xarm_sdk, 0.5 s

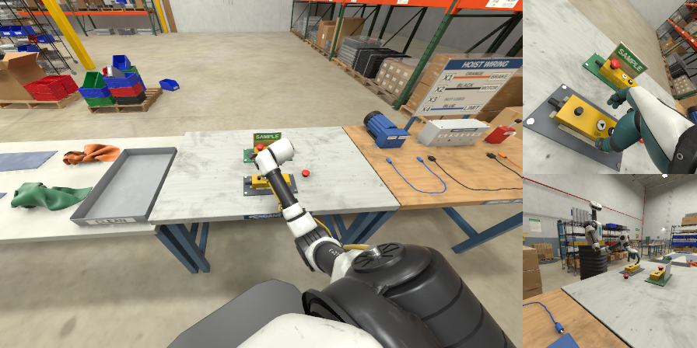R 531 -367 93, 0 0 -100, 90 -44 0, 70, tips 15 5 124, 23 89 126, 6 89 126, -10 40 65, -22 40 59. Base. Head -30 45. Camera 64 -45 648, 61 -35 -71, -50 -87 0
arm.set_servo_cartesian([530.7, -366.7, 93.1, -179.9, 0.1, 64.1])
arm.set_gripper_position(616)
arm.move_thumb(15.1, 4.6, 124.3)
arm.move_index(23.4, 89.2, 125.5)
arm.move_middle(6.2, 89.2, 125.5)
arm.move_ring(-9.7, 40.4, 64.6)
arm.move_little(-21.9, 39.8, 58.7)
base.move(0.0, 0.0, 0.0)
head.move(-30.0, 45.0)

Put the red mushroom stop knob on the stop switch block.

arm.set_servo_cartesian([526.2, -389.8, 92.9, -179.8, 0.1, 66.4])
arm.set_gripper_position(519)
arm.move_thumb(15.1, 10.6, 124.3)
arm.move_index(23.4, 85.2, 125.5)
arm.move_middle(6.2, 83.2, 125.5)
arm.move_ring(-9.7, 40.4, 65.5)
arm.move_little(-20.7, 39.6, 59.2)
base.move(0.1, 0.1, 0.0)
head.move(-29.9, 45.1)
